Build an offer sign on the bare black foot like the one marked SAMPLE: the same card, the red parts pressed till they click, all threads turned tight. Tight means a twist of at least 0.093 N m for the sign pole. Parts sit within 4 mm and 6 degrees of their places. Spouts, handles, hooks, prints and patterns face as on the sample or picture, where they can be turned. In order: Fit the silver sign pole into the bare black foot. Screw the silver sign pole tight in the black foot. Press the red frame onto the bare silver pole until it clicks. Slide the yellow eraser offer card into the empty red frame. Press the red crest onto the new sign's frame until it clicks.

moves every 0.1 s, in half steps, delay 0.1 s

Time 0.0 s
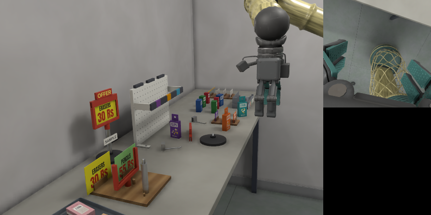C515 R571562454500600500543500590112e602481568

hold
B504500506
B513500520
R496502499 B525501537
B535502551
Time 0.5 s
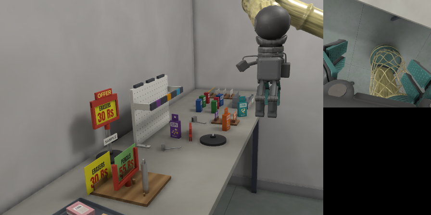C515 R568561449500600500537500593112e591481564

B540502557
R499500497 B539502556
B534502550
B525501537
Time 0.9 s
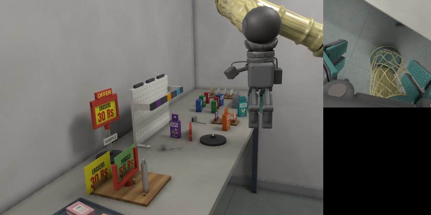C515 R557562431500600500521500598112e562481549

B514500519
R505498504
hold
hold
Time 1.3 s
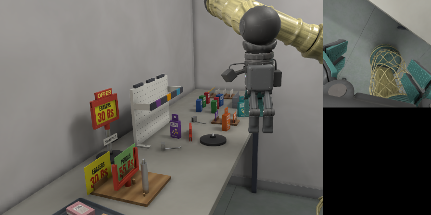C515 R556562428500600500518500598112e556481546

hold
hold
hold
R482506514500500500460
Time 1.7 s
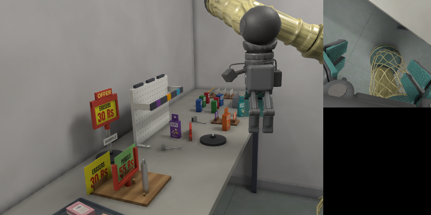C515 R556562428500600500518500598112e556481546

R455516527500498500460
R430524541500496500460
R417528551500496500460
R410528555500496500478
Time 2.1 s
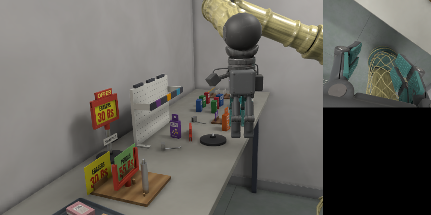C515 R542567436500600500516500599056e554487554

R407532556500494500500
R404532557499494502500
R404534559499494502500
R404532559499494502500
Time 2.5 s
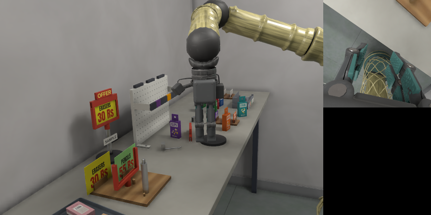C515 R521574449501600499511500599050e553495564

R404532559502492501500
R404532559502492501500
R404532557501494503500
R406532558499496502500
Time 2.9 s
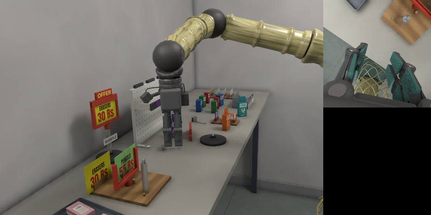C515 R500581462501600500506500600050e551504569

R410534555499496502500
R419534548501496503500
R437534535501496503500
R462532520
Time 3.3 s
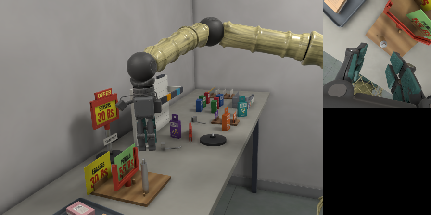C515 R482589473501600500503500600050e550511570

R484528509
R497516501
hold
hold
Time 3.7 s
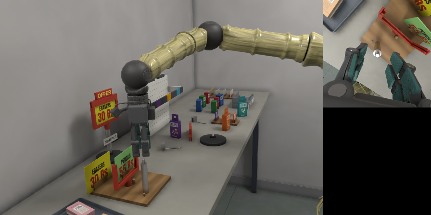C515 R480593474500600500503500600050e549514570

hold
hold
hold
R502522501
R503548503
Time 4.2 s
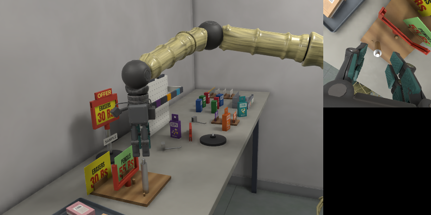C515 R480595474500600500503500600050e549514570

R503566503
R501568503
R500558500
R501540498
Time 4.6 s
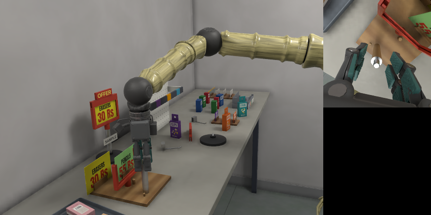C515 R481609475500600500503500600050e548521570

R501520498
hold
hold
R502500501500500500460
R500500500500500500460
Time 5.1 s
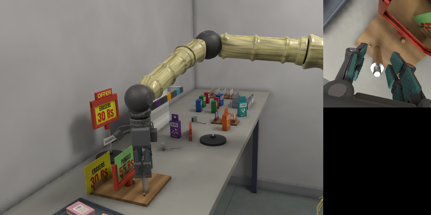C515 R481612475500600500503500600050e548523570

R500500500500500500460
R500500500500500500469
hold
hold
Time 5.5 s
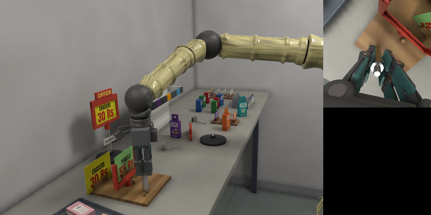C515 R481612475500600500502500600017e548523570

hold
hold
R500472500
R503444503
R517426522500498500500
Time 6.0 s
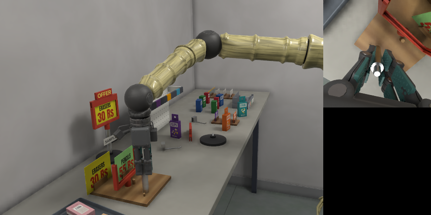C515 R480608475500600500503500600017e548519571

R534426544500496500500
R548444570500492500500
R561470591501490498500
R566486599499488497500
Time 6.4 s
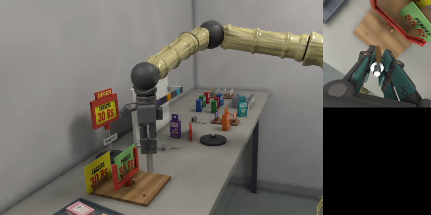C515 R489594486499600500498500600017e556511588

R568494600499486497500
R569498598501486498500
R569498598503484499500
R567498597501484498500
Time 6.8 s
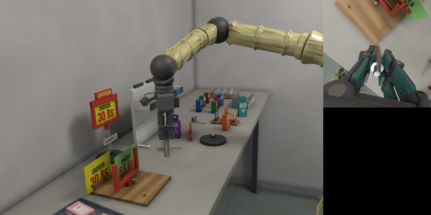C515 R503593508499600500488500599017e569509610

R566498599501484498500
R568498600501484498500
R568498600501482498500e582510586
R569496598501482498500e587514584
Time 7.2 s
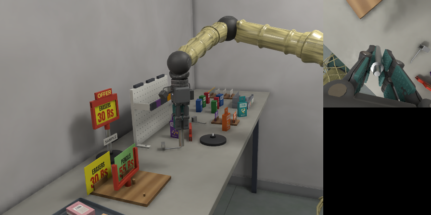C515 R518593530499600499476500597017e586509630

R569496598501484498500
R566498599501484498500
R566498599501484498500
R569498598503484499500
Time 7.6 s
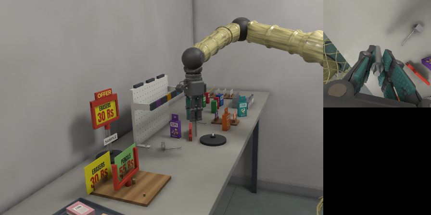C515 R532592552500600499464501593017e608512647

R569498598503486499500e611524561
R567502597501488498500e614534555
R564508594501488498500
R555520580501490498500
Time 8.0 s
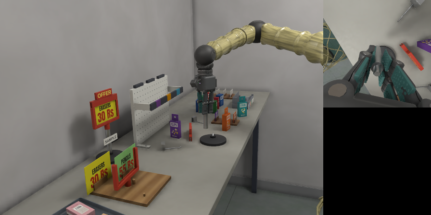C515 R547592573500600499455500589017e633518660

R541530559500494500500
R522536532
R507532509503498499500
R500520500
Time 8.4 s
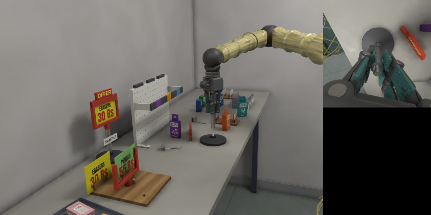C515 R555599584500600499451501587017e643523663

hold
hold
hold
R498510499
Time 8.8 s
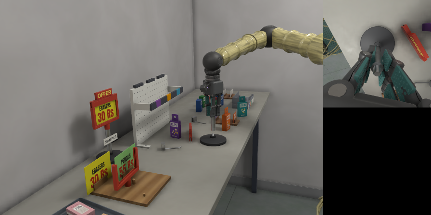C515 R555600584500600500451500587017e643523663

R496520499
R498514499
hold
R500498500
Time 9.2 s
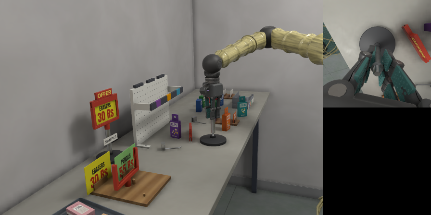C515 R554603584500600500451500587017e642524663

hold
hold
hold
R499498497
hold
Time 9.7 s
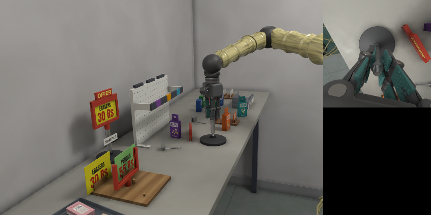C515 R554603584500600500451500587017e642524663

R499498497
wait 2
R500500500
R500502500
R501506498
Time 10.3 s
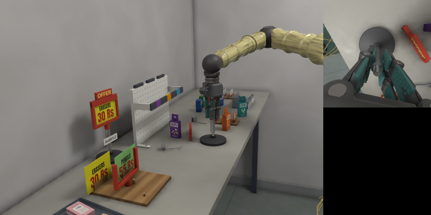C515 R554603584500600500451500587017e642524663

R501510498
R501510498
R500508500
R501508498
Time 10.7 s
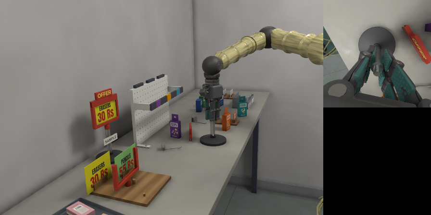C515 R554605584500600500451500587017e641524663

R501508498
hold
hold
R500506500500544500500e500506500
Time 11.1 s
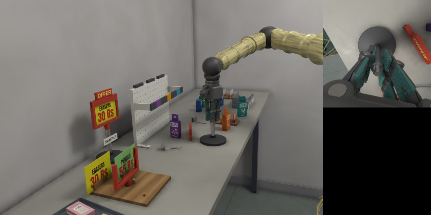C515 R554606584500600500451500587017e641524663

R500506500500588500500
R500506500500602500500
R499506497500602500500e501506503
R499506497500602500500
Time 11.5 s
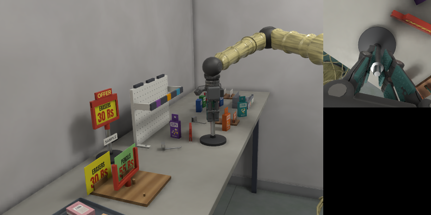C515 R554606584500600501519499598017e641525663

R498506499498604499500
R498506499498604499500
R501506498500604500500e500504500
R501506498500604500500
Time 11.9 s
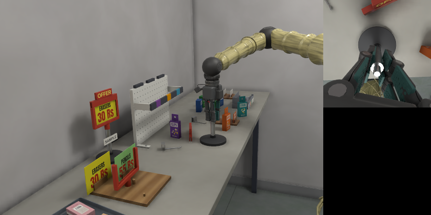C515 R554606584500600500583499556017e641525663

R500506500500602500500
R499506497500602500500
R499506497500604500500e501510503
R498506499497604501500
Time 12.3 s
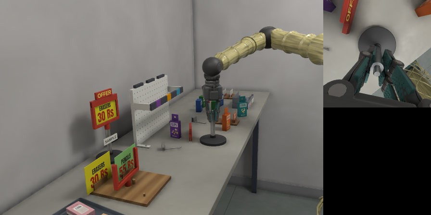C515 R554606584500600501598500482017e641525663

R500506500497604501500
R499506497500604500500
R499506497500604500500
R498506499500602500500
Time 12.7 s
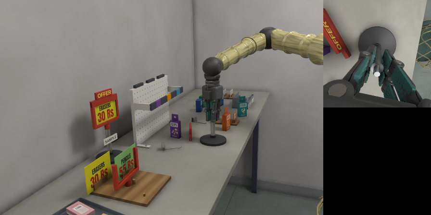C515 R554606584500600500557500418017e642525663

R498506499500602500500e503508503
R498506499498604499500
R498506499498604499500
R499504497500604500500
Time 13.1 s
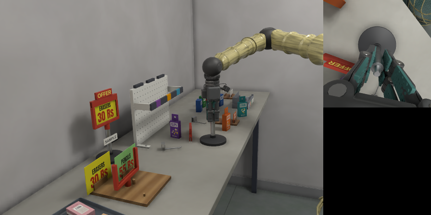C515 R554606584500600500484500401017e641525663

R499504497500604500500
R498504499500604500500e503506503
R498504499500602500500
R498504499500602500500
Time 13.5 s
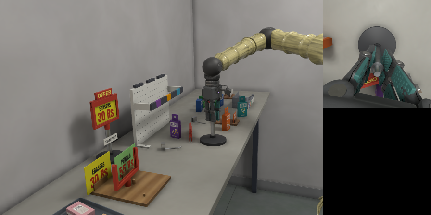C515 R554606584500600500419500441017e641525663

R498504499500604500500
R498504499498604499500
R498504499498604499500e502506501
R499504497500602500500
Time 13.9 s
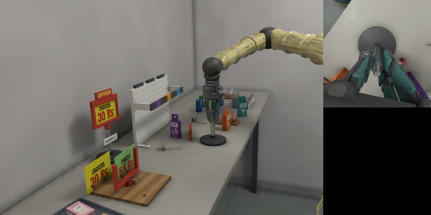C515 R554606584500600500401500515017e641525663

R499504497500576500500
R498504499500536500500
hold
hold
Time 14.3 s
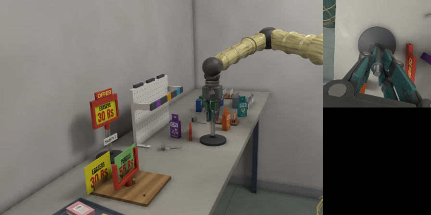C515 R554606584500600500412500547017e641525663

R498504499500500500517
hold
hold
R501502498
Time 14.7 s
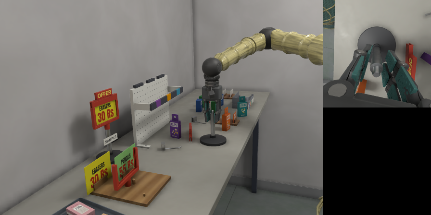C515 R554607584500600500412500547034e641525663

R503498499500490500500
R503498499500452500500
R501498498500416500500e500502500
R499498497500400500500
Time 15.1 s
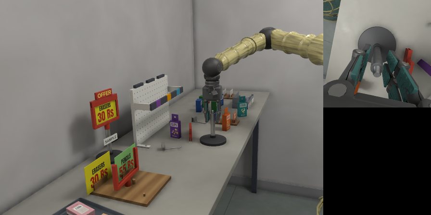C515 R554607584501600500401501515034e641525663

R500498500499398502500
R500496500499398502500e506504502
R501496498502398501500
R501498498502398501500
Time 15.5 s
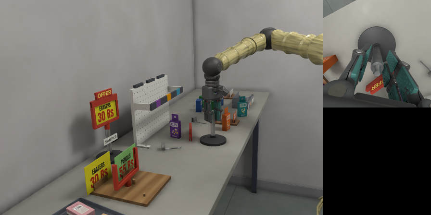C515 R554606584500600500419500441034e642525663

R499500497500398500500
R500500500500398500500e502502501
R500500500500398500500
R501500498500398500500
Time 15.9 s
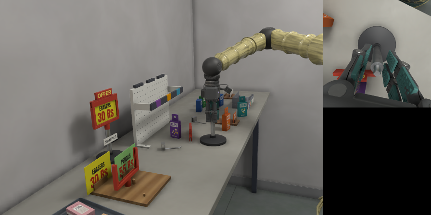C515 R554606584500600500484500401034e642525663

R499498497500398500500
R501498498502396501500e500504500
R501500498502396501500
R500500500500398500500
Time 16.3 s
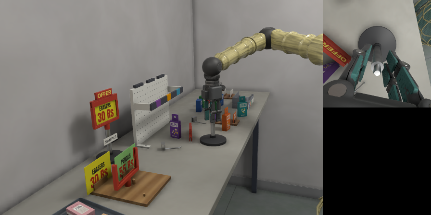C515 R554606584500600500558500419034e641525663

R500500500500398500500
R501500498500398500500
R501498498500398500500e500504500
R500498500500398500500
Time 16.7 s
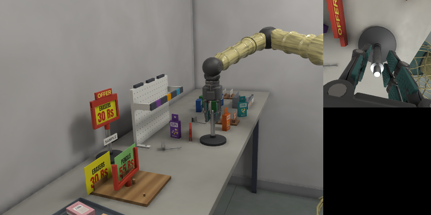C515 R554606584500600500599500483034e642525663

R500500500500398500500
R501500498500398500500
R499500497500398500500e501504503
R499498497500398500500
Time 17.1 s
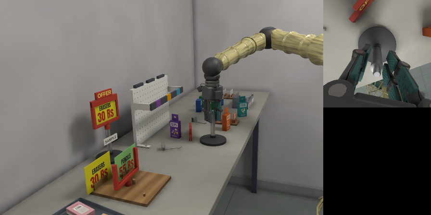C515 R554606584500600500582500557034e642525663

R500500500502398501500
R500500500501398503500
R501500498500398500500e500506500
R501498498500398500500
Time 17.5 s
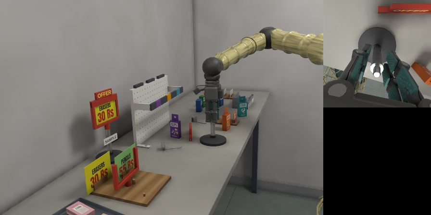C515 R554606584500600500518500598034e642525663

R501500498500398500500
R501498498502398501500
R501498498502428501500
R500500500500470500500
